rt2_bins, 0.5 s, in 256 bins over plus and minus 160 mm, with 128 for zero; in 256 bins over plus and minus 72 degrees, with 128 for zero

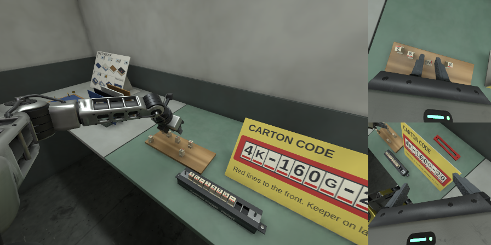R 447 -292 314, 40 47 -79, 77 -64 0, 110. L 572 327 80, 58 -4 -82, -7 -100 0, 27. Base. Head 29 34. Camera 118 42 475, 73 40 -55, 48 -88 0

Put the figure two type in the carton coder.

0 128 128 128 128 128 128 0 128 126 108 128 128 130 192 128 128 128 128 128
